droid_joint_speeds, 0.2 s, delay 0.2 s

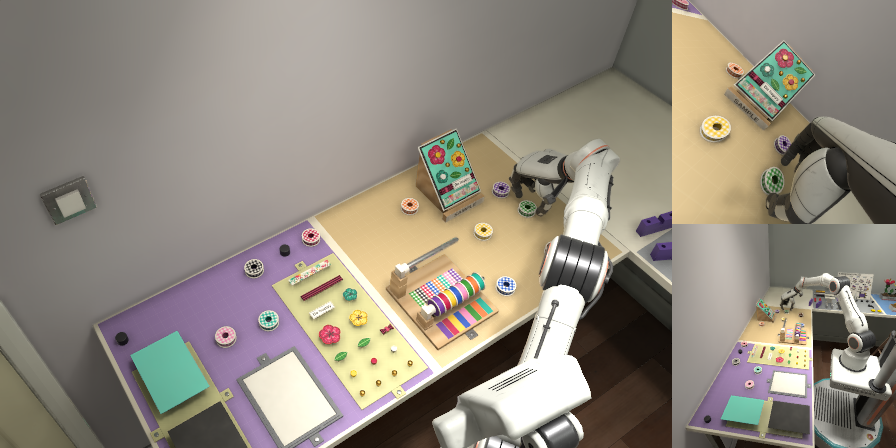R joints 49 42 68 22 58 -96, 631 -495 843, 2 -13 -99, 99 17 0, 33, tips 21 29 177, 21 104 178, 9 62 105, -14 57 94, -30 56 84. Torso joints 384. Base. Camera -205 461 2147, 58 -27 -77, -43 -90 0

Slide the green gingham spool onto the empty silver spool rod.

[0.00, 0.03, 0.02, 0.04, -0.05, -0.02, 0.83, 0.000, 0.007, 0.000, 0.000, -0.016, 0.000, 0.000, 0.000, 0.000, 0.000, 0.000, 0.000, 0.000, 0.000, 0.000, 0.000, 0.000, 0.000, 0.00]
